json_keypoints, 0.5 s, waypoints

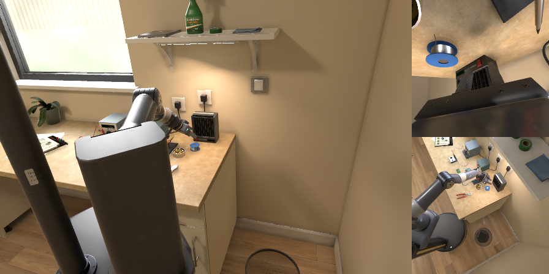R 680 -448 812, 21 -63 -74, 95 32 0, 38. Camera -569 36 1466, 81 -37 -45, -45 -89 -7
{"arm": {"points": [654.9, -372.3, 901.3, 652.4, -457.6, 812.0, 707.7, -439.1, 811.8]}}

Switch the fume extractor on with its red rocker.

{"arm": {"points": [666.2, -394.3, 878.2, 663.7, -479.6, 788.9, 719.1, -461.1, 788.8]}}
